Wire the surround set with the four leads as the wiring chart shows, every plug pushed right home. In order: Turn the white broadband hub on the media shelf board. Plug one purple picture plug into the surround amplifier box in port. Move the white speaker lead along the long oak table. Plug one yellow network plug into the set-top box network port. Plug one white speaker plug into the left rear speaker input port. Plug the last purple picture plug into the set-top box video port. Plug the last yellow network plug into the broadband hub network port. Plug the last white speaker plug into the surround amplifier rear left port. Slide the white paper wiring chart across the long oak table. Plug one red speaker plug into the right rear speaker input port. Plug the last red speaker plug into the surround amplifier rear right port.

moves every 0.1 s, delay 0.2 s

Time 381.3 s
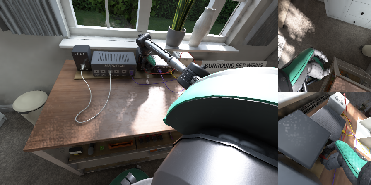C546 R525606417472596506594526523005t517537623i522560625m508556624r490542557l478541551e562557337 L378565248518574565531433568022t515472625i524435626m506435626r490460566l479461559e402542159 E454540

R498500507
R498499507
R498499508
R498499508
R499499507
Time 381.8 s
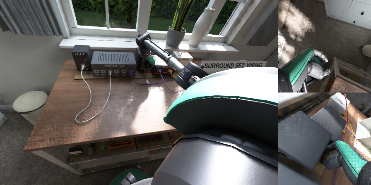C546 R525606419472596506594526523005t517536624i520559625m508555624r490542556l478542551e559557338 L377565248518574565531433568022t515472625i524435626m506435626r490460566l479461559e402542159 E454540

R499498506
R499499506
R499499507
R499499507
R500499507
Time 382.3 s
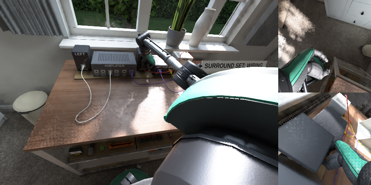C546 R525606420472596505594526523005t517536624i520559625m508555624r490542556l478542551e558556338 L378565248518574565531433568022t515472625i524435626m506435626r490460566l479461559e402542159 E454540

R499499507
hold
hold
R499499504
R500499502
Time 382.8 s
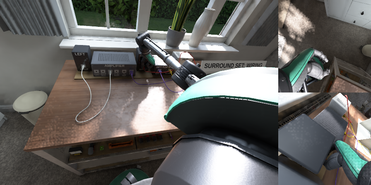C546 R525606421472596505594526523005t517536624i520558625m508554624r490542556l478542551e557556339 L377565248518574565531433568022t515472625i524435626m506435626r490460566l479461559e402542160 E454540

R500500500
R501500497e508498499
R501500497e507497499
Rt503537481i500480491r499501499
Rt501529487i500484494m497489494r500500501l500499501
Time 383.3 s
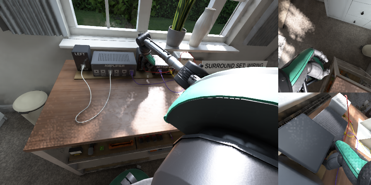C546 R525606419472596506594526523005t518536624i520558625m508554624r490542556l478542551e559556337 L378565248518574564531433568022t515472625i524435626m506435626r490460566l479461559e402542159 E454540

Rt498512496i500494498m498498498r500498506l501498505
Rt496499500i500501500m500505501r500498505
Rt497497500i501502500m500506501r500499507l501499506
Rt496497501i501501500m500506502
Rt497497500i501502500m499504501r500499503l500499502
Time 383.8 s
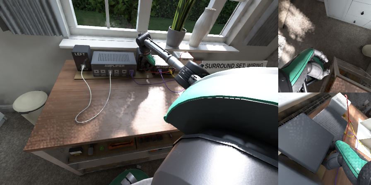C546 R525606419472596506594526523011t517533624i524561626m507559625r490540562l479539557e560556337 L377566248518574564531433568022t515472625i524435626m506435626r490460566l479461559e402542159 E454540

Rt498495500i500505500m500505500r500500502l500500501
R500499500t500496500i500504500r500500501l500500501
Rt501498500
R500498500
R502494499
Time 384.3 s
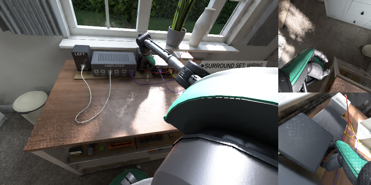C546 R525606419472596506594526523021t514528624i524565625m506565625r490540566l479539559e560556337 L377566248518574564531433568022t515472625i524435626m506435626r490460566l479461559e402542159 E454540

R504488497
R505486489
R507486480
R508488472
R508489467500500500500
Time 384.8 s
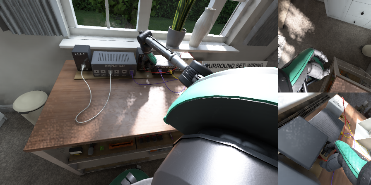C546 R527601415472596507594526523021t515528624i524565626m506564625r490540566l479539560e567554336 L378566248518574564531433568022t515472625i524435626m506435626r490460566l479461559e402542159 E454540

R507490466
R507490467
R505492472
R504494479
R502497489
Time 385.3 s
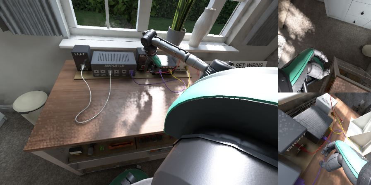C546 R530596400472596507594525524022t515528624i524565626m506565625r490540566l479539560e580549332 L377566248518574564531433568022t515472625i524435626m506435626r490460566l479461559e402542159 E454540

hold
R500500499
hold
hold
R499492501500498500500
R496484502501496499500
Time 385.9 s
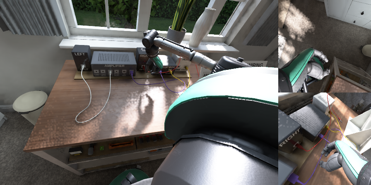C546 R531595395472596507594525523022t515528624i524565626m506565625r490540566l479539560e584544330 L377566248518574564531433568022t515472625i524435626m506435626r490460566l479461559e402542159 E454540

R492471504501492499500
R489462505501488498500
R487457506502486498500
R484459507502485498500
R481466508502484498500
